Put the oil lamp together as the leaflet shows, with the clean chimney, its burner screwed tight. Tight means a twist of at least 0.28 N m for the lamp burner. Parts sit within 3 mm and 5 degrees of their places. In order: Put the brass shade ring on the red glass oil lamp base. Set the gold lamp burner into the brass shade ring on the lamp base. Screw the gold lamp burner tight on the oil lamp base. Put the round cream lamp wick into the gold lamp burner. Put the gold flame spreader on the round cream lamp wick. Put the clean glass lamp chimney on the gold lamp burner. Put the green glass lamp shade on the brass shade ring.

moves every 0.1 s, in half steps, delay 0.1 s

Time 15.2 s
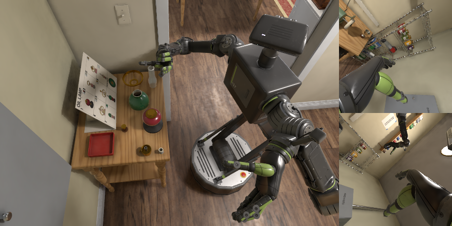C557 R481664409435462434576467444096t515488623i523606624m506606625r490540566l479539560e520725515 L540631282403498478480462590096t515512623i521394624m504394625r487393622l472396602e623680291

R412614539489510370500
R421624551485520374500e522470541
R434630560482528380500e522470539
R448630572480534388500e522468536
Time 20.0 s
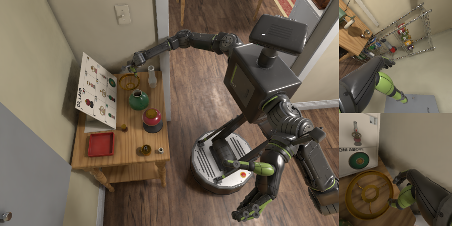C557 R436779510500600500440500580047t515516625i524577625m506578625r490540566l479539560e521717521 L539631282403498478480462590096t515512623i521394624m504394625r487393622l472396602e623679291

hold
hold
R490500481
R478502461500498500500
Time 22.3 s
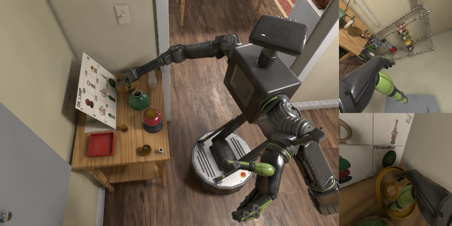C557 R425795491500600500438500578089t514498625i524606624m507597627r490540566l479539560e511725499 L540631282403498478480462590096t515512623i521394624m504394625r487393622l472396602e623680291

Rt504474491m499524493
Rt504473489m499525492
Rt504471488m499526491
Rt504471488m499528491
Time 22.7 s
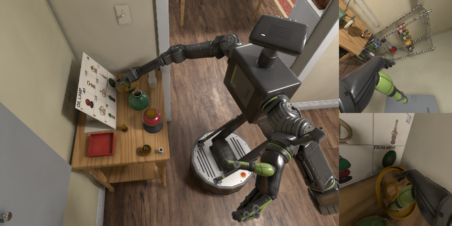C557 R425795491500600500438500578093t514494625i524606624m507598627r490540566l479539560e511725499 L540631282403498478480462590096t515512623i521394624m504394625r487393622l472396602e623680291

Rt505473488m498529490
Rt505472487m498530489
Rt505469486m498531488
Rt505469485m498533487
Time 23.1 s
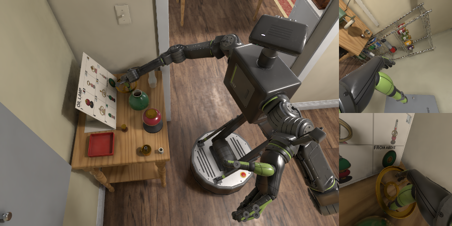C557 R425795491500600500438500578093t515494625i524606624m507598627r490540566l479539560e511725499 L540631282403498478480462590096t515512623i521394624m504394625r487393622l472396602e623680291

Rt505468485m498535487
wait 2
Rt505468485
Rm498534486
Rt506466485
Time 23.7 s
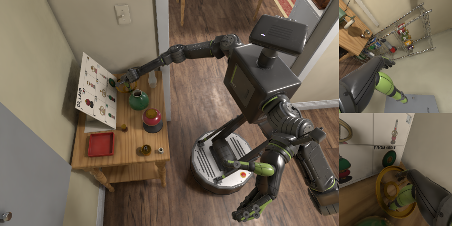C557 R425795491500600499438500578091t515496625i524606624m507599627r490540566l479539560e511725499 L540631282403498478480462590096t515512623i521394624m504394625r487393622l472396602e623680291

Rm497534486
hold
hold
Rt505463484
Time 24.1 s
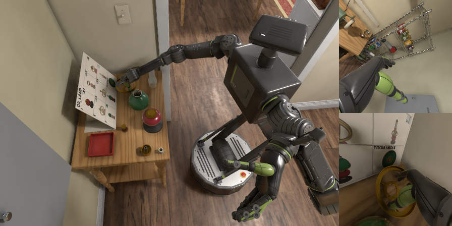C557 R425795491500600500438500578090t516498626i524606624m506600627r490540566l479539560e511725499 L540631282403498478480462590096t515512623i521394624m504394625r487393622l472396602e623680291

Rt505462483m497535486
hold
Rt506461482
hold
Rt505462482
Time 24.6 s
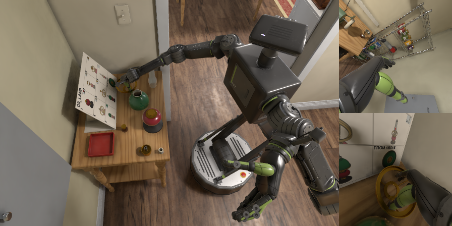C557 R425795491500600500438500578090t515497625i524606624m506600627r490540566l479539560e511725499 L540631282403498478480462590096t515512623i521394624m504394625r487393622l472396602e623680291

hold
hold
Rt507465483m498536486
Rt508465483
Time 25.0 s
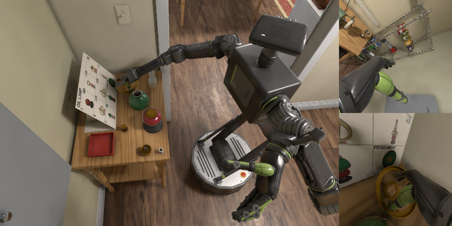C557 R425795491500600499438500578094t514494625i524606624m506600627r490540566l479539560e511725499 L540631282403498478480462590096t515512623i521394624m504394625r487393622l472396602e623680291

hold
Rt508466484
Rt508466484
Rt506467485m497533486
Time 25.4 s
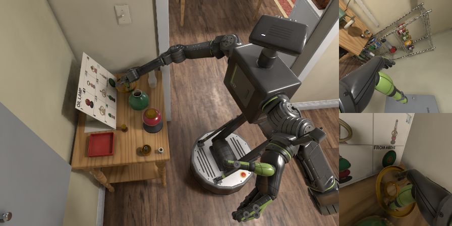C557 R426795491500600499438500578094t516495625i524606624m506602628r490540566l479539560e511725499 L540631282403498478480462590096t515512623i521394624m504394625r487393622l472396602e623680291

Rt505466485
hold
Rm497532486
Rt506464484
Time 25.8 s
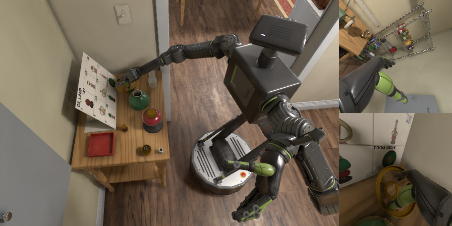C557 R425795491500600499438500578091t516498626i524606624m506602628r490540566l479539560e511725499 L540631282403498478480462590096t515512623i521394624m504394625r487393622l472396602e623680291

hold
hold
hold
Rt506466484
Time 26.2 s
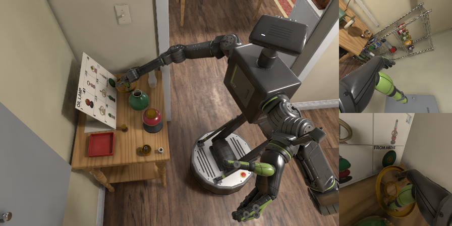C557 R425795491500600500438500578091t516497626i524606624m506600627r490540566l479539560e511725499 L540631282403498478480462590096t515512623i521394624m504394625r487393622l472396602e623680291

Rm497533486
hold
Rt506469485
hold
Rt505471486
hold
